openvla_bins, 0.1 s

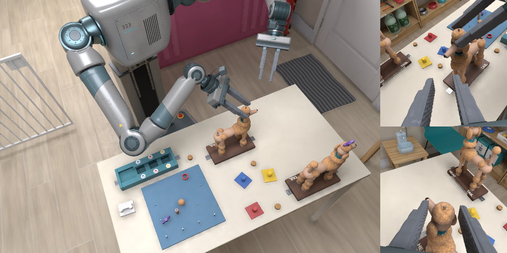R 218 -68 1144, 79 48 38, -26 82 -50, 51. L 308 -199 1179, -15 97 21, -96 -20 21, 32. Base. Camera 2018, -8 -54 -84

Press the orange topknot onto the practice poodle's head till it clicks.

128 128 128 128 128 128 116 128 128 128 128 128 128 63 128 128 128
